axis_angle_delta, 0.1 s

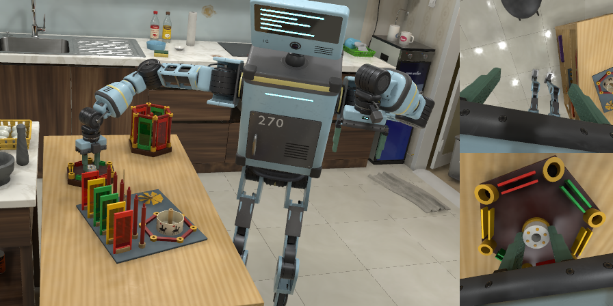R 140 -730 48, 1 1 -100, -78 62 0, 38. L 549 212 460, 0 0 -100, 0 -100 0, 110. Base. Camera 1977 6 1025, -91 -9 -41, -15 98 11

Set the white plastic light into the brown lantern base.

right position: 0.0 0.0 0.0; gripper: 5.0
left position: 0.0 0.0 0.0
base: 0.0 0.0 0.0
